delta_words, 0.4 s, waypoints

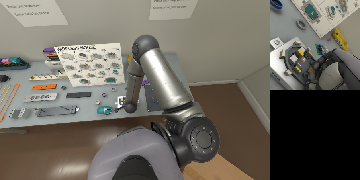R -45 667 242, 0 100 0, -9 0 100, 4, tips 15 26 91, 15 50 93, 6 36 62, -8 34 55. Base. Head -20 64. Camera 686, 0 90 44, 100 0 0

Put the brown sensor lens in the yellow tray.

R right 0 close 4t500503498i501495497m500500495r500500497 B500500500
